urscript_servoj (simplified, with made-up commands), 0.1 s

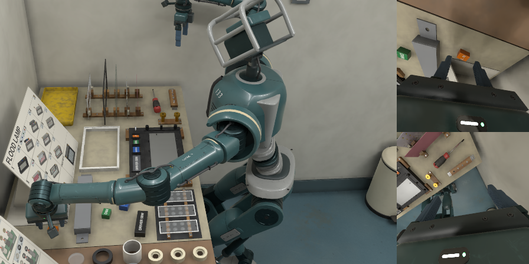R joints -6 120 24 101 -57 99 -158, 363 -399 310, 0 0 -100, 0 -100 0, 110. L joints 87 61 -95 50 -66 78 101, 537 501 55, 15 -32 -94, 90 43 1, 52. Torso joints 304. Base. Camera -35 1341 1124, 13 -80 -59, -97 -21 7
right: servoj([-0.0997, 2.0925, 0.4240, 1.7652, -0.9943, 1.7353, -2.7573])
right: rq_move(0)
left: servoj([1.5129, 1.0670, -1.6667, 0.8787, -1.1438, 1.3566, 1.7560])
left: rq_move(136)
set_torso([0.304])
set_base([0.000, 0.000, 0.0000])

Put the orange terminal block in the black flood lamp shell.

right: servoj([-0.0982, 2.0916, 0.4237, 1.7660, -0.9947, 1.7359, -2.7569])
left: servoj([1.4628, 1.0321, -1.6640, 0.8435, -1.1301, 1.3161, 1.7381])
